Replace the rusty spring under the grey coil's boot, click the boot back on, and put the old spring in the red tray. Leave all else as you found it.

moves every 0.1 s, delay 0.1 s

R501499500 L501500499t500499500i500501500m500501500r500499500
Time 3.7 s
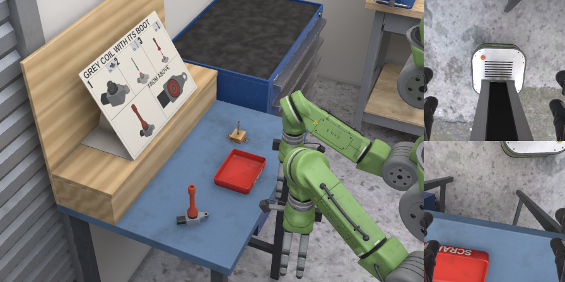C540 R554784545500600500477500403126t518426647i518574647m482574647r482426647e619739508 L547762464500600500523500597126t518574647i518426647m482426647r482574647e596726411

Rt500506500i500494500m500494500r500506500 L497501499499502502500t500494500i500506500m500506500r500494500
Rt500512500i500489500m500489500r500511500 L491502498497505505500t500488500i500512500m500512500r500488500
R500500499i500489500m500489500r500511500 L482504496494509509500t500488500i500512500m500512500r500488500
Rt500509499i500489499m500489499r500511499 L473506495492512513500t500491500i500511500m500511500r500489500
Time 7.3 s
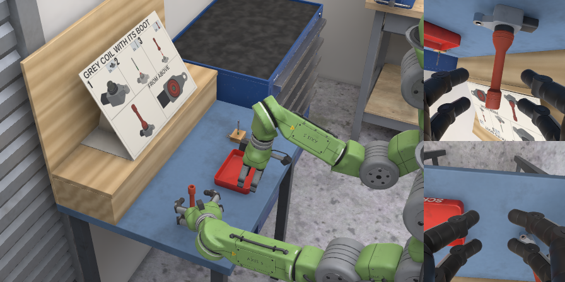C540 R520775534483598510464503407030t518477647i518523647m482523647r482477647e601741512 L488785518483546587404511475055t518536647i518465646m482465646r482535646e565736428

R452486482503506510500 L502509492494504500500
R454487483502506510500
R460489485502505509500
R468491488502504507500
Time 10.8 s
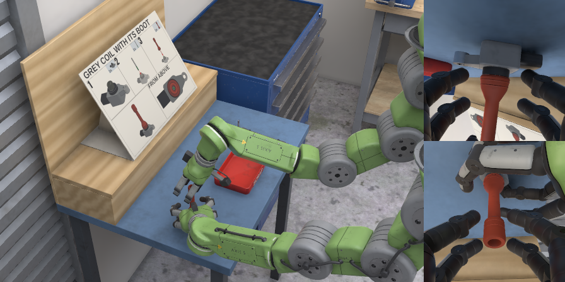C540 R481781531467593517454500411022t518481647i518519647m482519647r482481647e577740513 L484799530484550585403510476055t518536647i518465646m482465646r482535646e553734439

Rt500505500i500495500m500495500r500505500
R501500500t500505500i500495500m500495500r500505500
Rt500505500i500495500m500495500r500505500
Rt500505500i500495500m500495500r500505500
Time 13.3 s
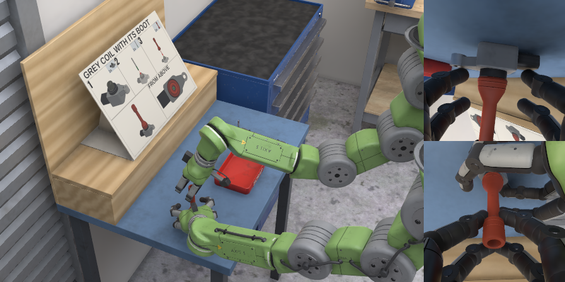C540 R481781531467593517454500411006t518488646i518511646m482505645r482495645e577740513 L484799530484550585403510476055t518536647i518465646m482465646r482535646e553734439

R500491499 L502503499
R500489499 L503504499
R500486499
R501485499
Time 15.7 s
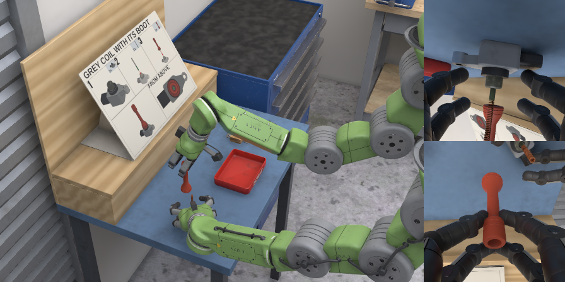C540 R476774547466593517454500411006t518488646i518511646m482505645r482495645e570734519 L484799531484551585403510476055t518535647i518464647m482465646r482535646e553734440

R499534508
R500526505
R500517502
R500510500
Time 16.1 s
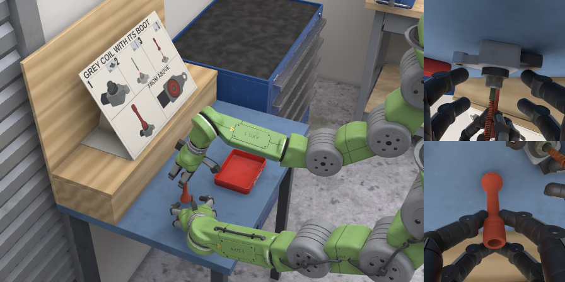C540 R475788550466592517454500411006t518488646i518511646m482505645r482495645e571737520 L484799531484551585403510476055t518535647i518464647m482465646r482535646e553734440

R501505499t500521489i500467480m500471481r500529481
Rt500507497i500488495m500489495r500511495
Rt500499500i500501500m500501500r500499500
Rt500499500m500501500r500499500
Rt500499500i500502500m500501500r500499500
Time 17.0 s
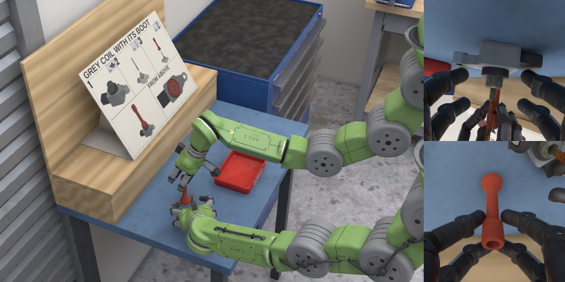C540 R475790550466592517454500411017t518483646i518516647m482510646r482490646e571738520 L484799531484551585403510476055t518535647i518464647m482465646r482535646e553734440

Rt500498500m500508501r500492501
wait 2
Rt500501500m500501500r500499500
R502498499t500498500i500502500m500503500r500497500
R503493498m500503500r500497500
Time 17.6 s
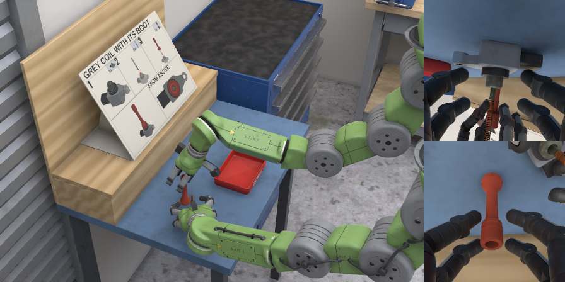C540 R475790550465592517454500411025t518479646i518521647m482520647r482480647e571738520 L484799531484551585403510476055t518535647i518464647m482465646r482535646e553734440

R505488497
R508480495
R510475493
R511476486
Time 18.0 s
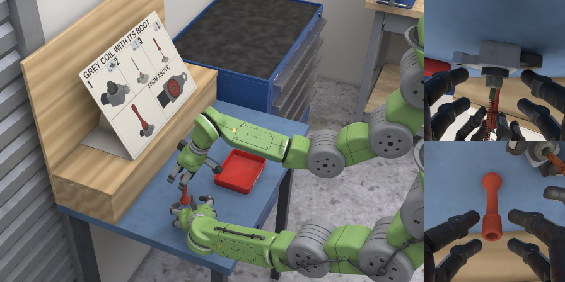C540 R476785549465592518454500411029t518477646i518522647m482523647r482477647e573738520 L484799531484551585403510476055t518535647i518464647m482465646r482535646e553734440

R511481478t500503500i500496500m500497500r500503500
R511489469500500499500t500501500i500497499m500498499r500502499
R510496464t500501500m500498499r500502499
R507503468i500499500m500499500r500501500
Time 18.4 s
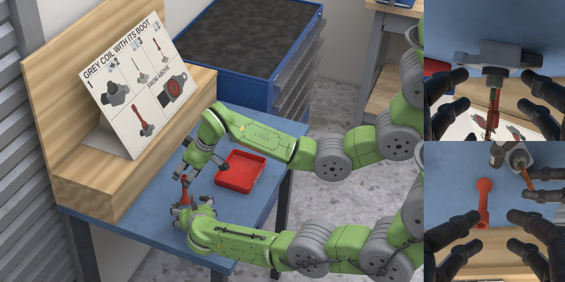C540 R481778541465592518454500411025t518479646i518520647m482521647r482479647e576739516 L484799531484550585403510476055t518535647i518464647m482465646r482535646e553734440

R504507477500500499500t500501500i500498500m500499500r500501500
R501510489
R498511497t500502500i500499500m500499500r500501500
R498509500t500501500i500499500m500499500r500501500
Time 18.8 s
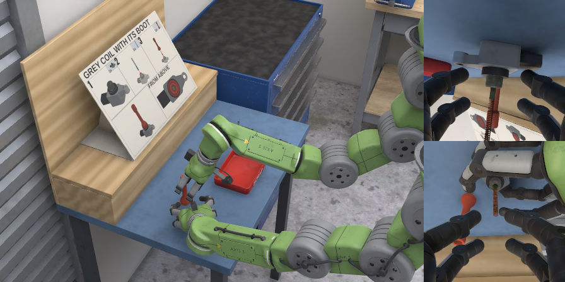C540 R482780531466592518454501411023t518479646i518518646m482520646r482480646e578741513 L484799531484550585403510476055t518535647i518464647m482465646r482535646e553734440

R499505500i500499500m500499500r500501500
Rt500501500
R501500500i500499500m500499500r500501500
Ri500501500
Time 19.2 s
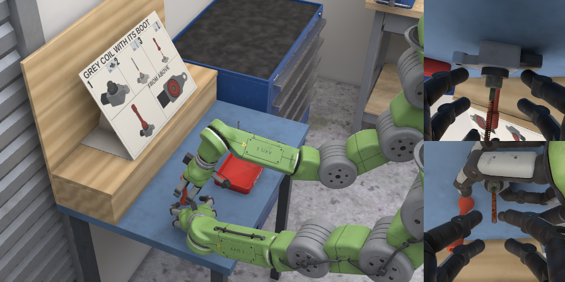C540 R481783532467593518454500411021t518480646i518517646m482519646r482481646e578741513 L484799531484551585403510476055t518535647i518464647m482465646r482535646e553734440

Ri500499500m500499500r500501500
Ri500501500
R500500499
hold
R500500499
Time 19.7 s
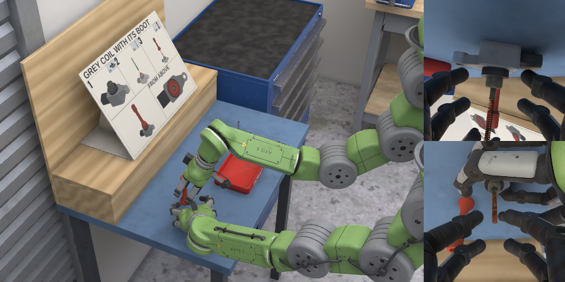C540 R481783532466593518454500411020t518481646i518518646m482518646r482482646e578741513 L484799531484550585403510476055t518535647i518464647m482465646r482535646e553734440

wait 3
Rt500505500i500496500m500496500r500504500
hold
Ri500496500
Rt500505500i500495500m500496500r500504500
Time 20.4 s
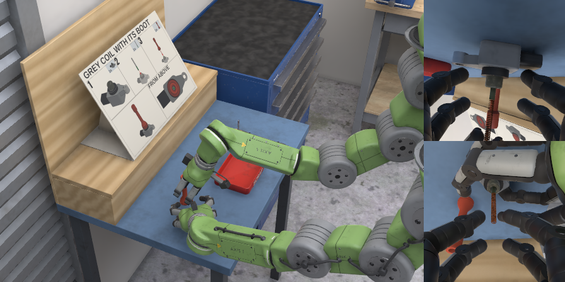C540 R481784532466593518454500411015t518485646i518516646m482516646r482484646e578741513 L484799531484550585403510476055t518535647i518464647m482465646r482535646e553734440

Rm500496500r500504500
Rt500505500i500495500r500504500
Rt500505500i500495500m500496500r500504500
Rt500505500i500495500m500496500r500504500
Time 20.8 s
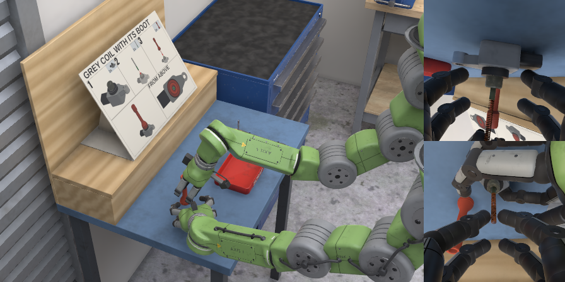C540 R481784532466593518454500411006t518489646i518511646m482512646r482488646e578741513 L484799531484550585403510476055t518535647i518464647m482465646r482535646e553734440

Rt500499500i500499500m500496500r500504500
Ri500500499m500496500r500504500
Ri500500499m500496500r500504500
Rt500512495i500485493m500488494r500512494
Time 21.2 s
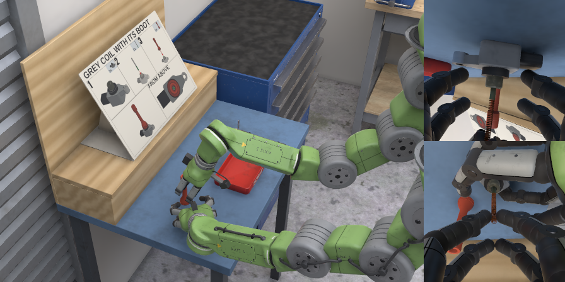C540 R481784532466593518454500411005t518489647i518510647m482507646r482493647e577741513 L484799531484550585403510476055t518535647i518464647m482465646r482535646e553734440

Rt500522490i500472485m500475485r500525485
Rt500528484i500463476m500466476r500534476
hold
Ri500463476
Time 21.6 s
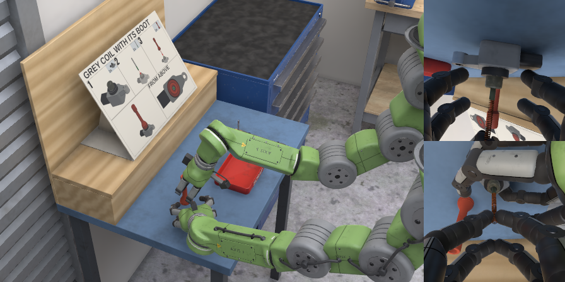C540 R481784532467593518454500411000t518493646i518508646m482505645r482495645e578741513 L484799531484551585403510476055t518535647i518464647m482465646r482535646e553734440

Rm500468478r500532478
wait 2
L501500500
R501498499
R501495499 L502501499
R501492499 L502502499
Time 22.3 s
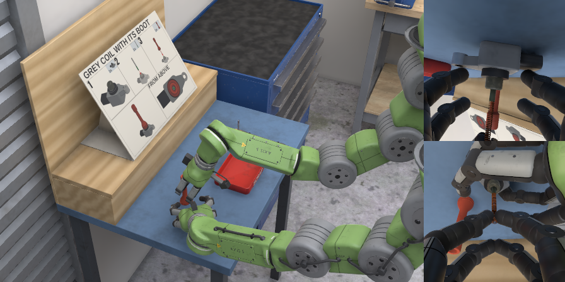C540 R481784531467593518454500411000t518493646i518508646m482505645r482495645e578741513 L484799531484550585403510476055t518535647i518464647m482465646r482535646e552734440

R501490500
R502489500 L501501499t501500500i500500499
R502487501 L501500499
R503486504500502500500 L501497498
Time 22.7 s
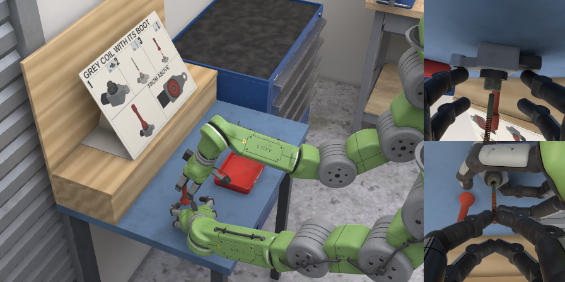C540 R481779532466592518454500411000t518493646i518508646m482505645r482495645e577740513 L484799531484550585403509476055t518535647i518464647m482465646r482535646e552734440

R509488512502506500500 L503494494
R516491522505511501500 L504490489
R524497532507516502500e505503501 L507487480500500501500e514501486
R529501539508520503500 L509485472500500502500
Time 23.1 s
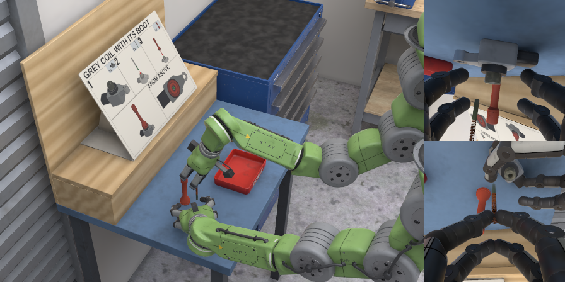C540 R486775539468591525444503417000t518493646i518508646m482505645r482495645e579740513 L484797528484551585403510476055t519535647i518464646m482465646r482535646e555735438

R531504542509521505500 L511484466500500503500
R532506543509521505500 L512484464500500505500
R531505544510521506500 L510485469499500506500
R531506545511521507500 L507489476499500505500
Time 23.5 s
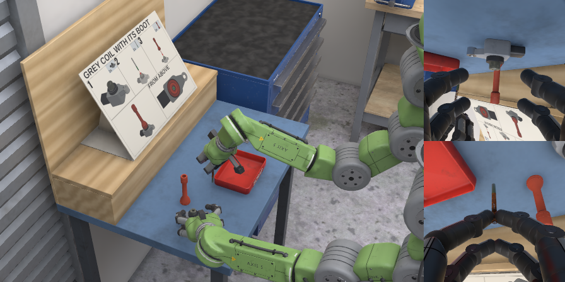C540 R501777560474584547419508441000t518493646i518508646m482505645r482495645e590745514 L489790512480551584403503476055t519535647i518464646m482465646r482535646e568738426

R530506544511520508500 L503493487
R530506544511520508500 L501498495
R528505541510518509500
R525505535509515508500 L501500500
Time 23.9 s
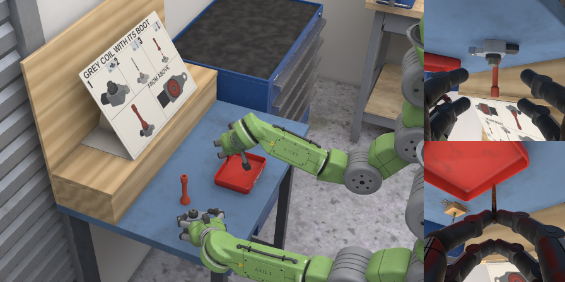C540 R513780578480573565406504467000t518493646i518508646m482505645r482495645e598749515 L490788509479550584403500476055t519535647i518464646m482465646r482535646e570738424

R518503525507511506500
R511501514505506504500
R505500506
R502500501501501500500 L501499499500500501500
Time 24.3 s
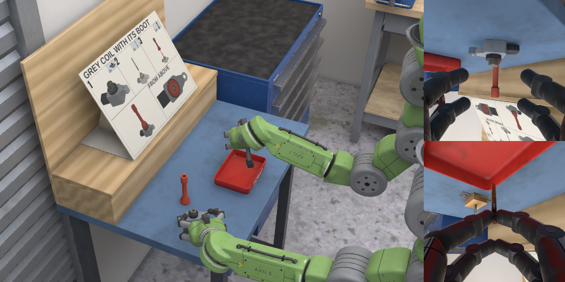C540 R518780586483567572403500477000t518493646i518508646m482505645r482495645e600750515 L490788509479550584403501476055t519535647i518464646m482465646r482535646e570738424

hold
R501499499
R501500500t500523487i500466479m500471481r500529481
R501506500t500519490i500471483m500476485r500524485
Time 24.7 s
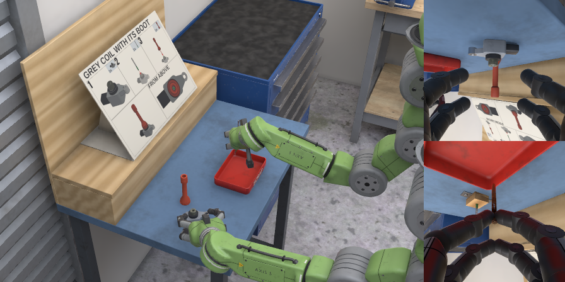C540 R518781586484567572403500478000t518493646i518508646m482505645r482495645e601750515 L490788509479550584403500476055t519535647i518464646m482465646r482535646e571738424

R500514499t500517492i500475486m500479488r500521488
R500520497t500515493i500477488m500482490r500518490
R501522494t500514493i500479489m500484491r500516491
R503518490499500500500t500513494i500481490m500485492r500515492
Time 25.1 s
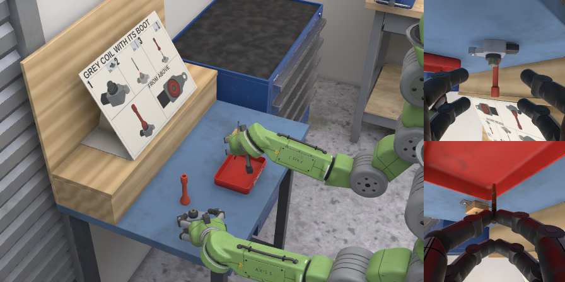C540 R518787586484567572402501478000t518492647i518508646m482505645r482495645e601751515 L490788509479550584403500476055t519535647i518464646m482465646r482535646e571738424

R504514485497500500500t500512494i500482491m500486492r500514492
R505511482495500500500m500487493r500514493
R505512482495500499500t500509496i500487494m500490495r500510495
R505515485494500498500t500503499i500495499m500496499r500504499
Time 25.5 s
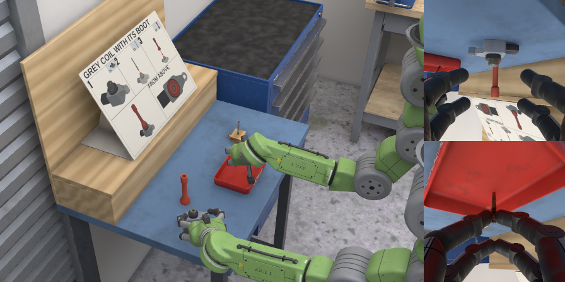C540 R520793579484570569402500478000t518492647i518508646m482506645r482495645e603752513 L490788509479550584403500476055t519535647i518464646m482465646r482535646e571738424

R503517488494500499500t500499500i500501500m500500501r500499500
R502516491495500499500t500499500i500501500m500501500r500499500
R502514494496500499500t500498499i500502499m500501499r500498499
R502508497t500498499i500502499m500502499r500498499
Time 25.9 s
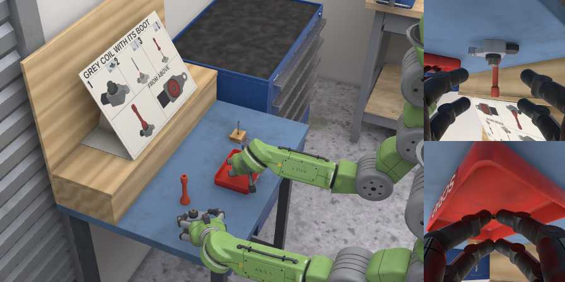C540 R520801575486576564402500478004t518490647i518510647m482507646r482493646e604752513 L490788509479550584403500476055t519535647i518464646m482465646r482535646e571738424

Rt500495500i500505500m500506500r500494500
R501499499t500494500i500506500m500508501r500493501
Rr500493501
Rt500498500
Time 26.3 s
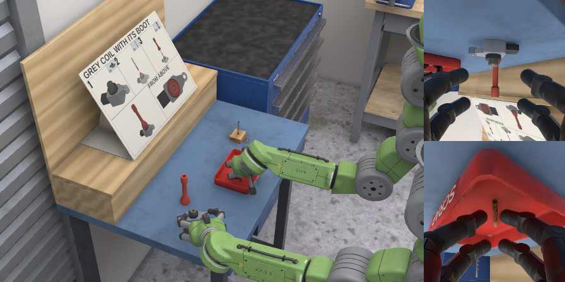C540 R521802574486576563402500478014t518485647i518515646m482513646r482487646e604752513 L490788509479550584403500476055t519535647i518464646m482465646r482535646e571738424

Rm500502500
Rm500502500r500498500
R501495499t500496500i500505500m500506500r500495500
R501489499t500498500i500501500m500502500r500498500
R501482504498500500500t500497500i500503500m500503500r500497500
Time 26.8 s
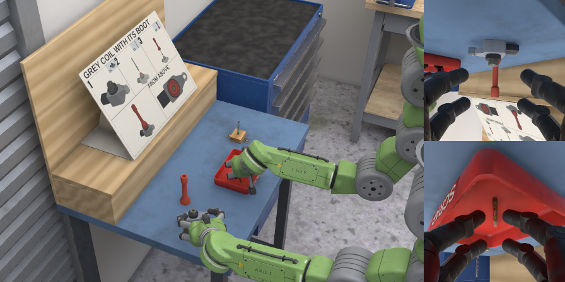C540 R521801574486576563402500478020t518482647i518518646m482518646r482482646e604752513 L490788509479550584403500476055t519535647i518464646m482465646r482535646e571738424

R501476511496500499500
R501475523493500499500
R501477536490501498500
R502481546487502497500
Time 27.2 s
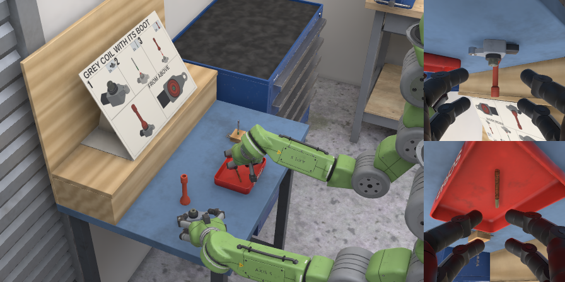C540 R521793579486580558402500478024t518480647i518520646m482520646r482480646e601751515 L490788509479550584403500476055t519535647i518464646m482465646r482535646e571738424

R502483552485502497500
R502485554484502496500
R502484555484502496500
R502486553484502497500
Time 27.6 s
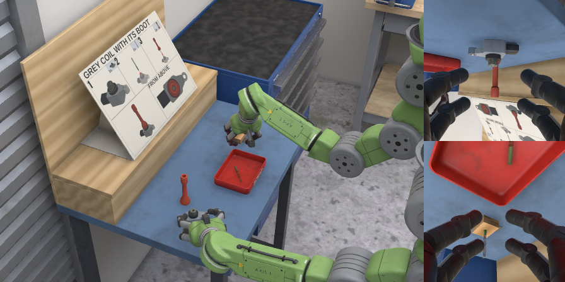C540 R522786603492592538402500481024t518480647i518520646m482520646r482480646e585740535 L490788509479550584403500476055t519535647i518464646m482465646r482535646e571738424

R502488550486502497500
R501492541489501497500
R501498530492501498500
R501502519
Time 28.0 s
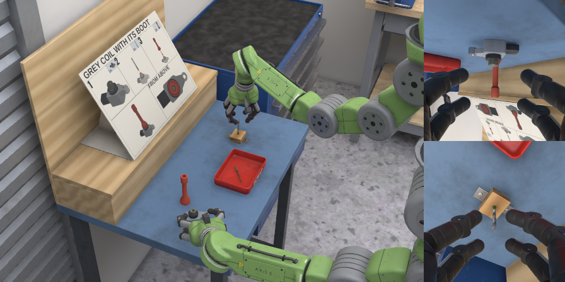C540 R522783622497598519401501483024t518480647i518520646m482520646r482480646e576725555 L490788509479550584403500476055t519535647i518464646m482465646r482535646e571738424

R500503508
R500502501
R501500499
R501499499
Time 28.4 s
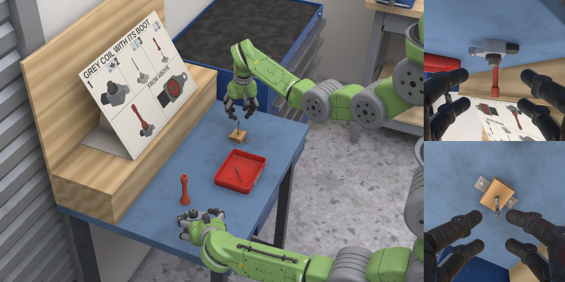C540 R522784626498599517401501484024t518480647i518520646m482520646r482480646e575723557 L490788509479550584403500476055t519535647i518464646m482465646r482535646e571738424

hold
hold
hold
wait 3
R499504500
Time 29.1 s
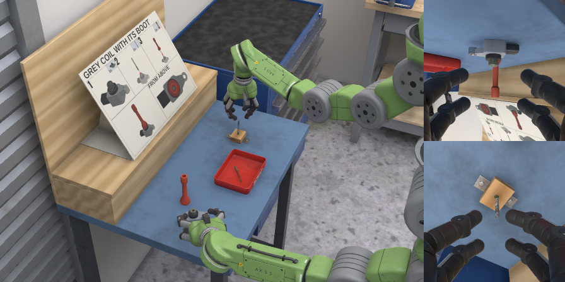C540 R522784626497598518401500483024t518480647i518520646m482520646r482480646e575724557 L490788509479550584403500476055t519535647i518464646m482465646r482535646e571738424

R498510502
R497513503
R497513504
R499509503
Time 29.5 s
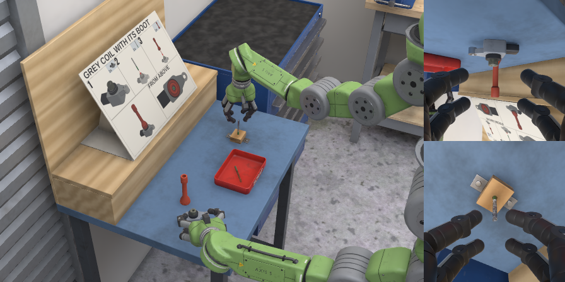C540 R521790628498598517401501484024t518480647i518520646m482520646r482480646e573721559 L490788509479550584403500476055t519535647i518464646m482465646r482535646e571738424

R501504502
R501501500500500501500
hold
hold
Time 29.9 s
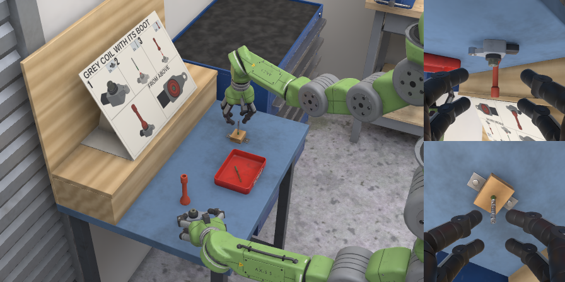C540 R521791629497598517401500484024t518480647i518520646m482520646r482480646e573721560 L490788509479550584403500476055t519535647i518464646m482465646r482535646e571738424

R501498499
hold
R501499499
R501500499
hold
R501499500
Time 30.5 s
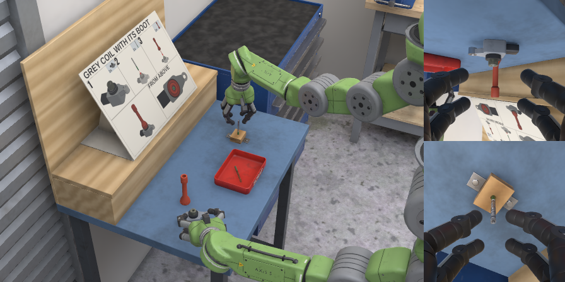C540 R521792629497598517401500484024t518480647i518520646m482520646r482480646e573721560 L490788509479550584403500476055t519535647i518464646m482465646r482535646e571738424

hold
hold
hold
R502498497
